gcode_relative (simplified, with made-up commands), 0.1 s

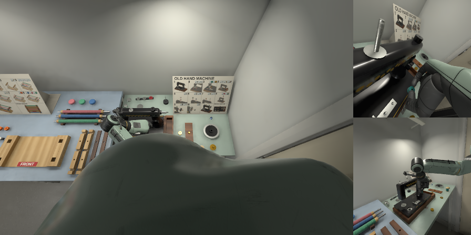R 496 46 132, 6 0 -100, -14 -99 -1, 6, tips 21 37 129, 24 71 130, 8 54 76, -13 51 68. Base. Camera 90 -23 982, 43 -17 -89, -36 -93 0

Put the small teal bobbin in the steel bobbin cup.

G91 G1 X12.0 Y23.9 Z-3.9 A-0.1 B0.5 C3.9 S0.0
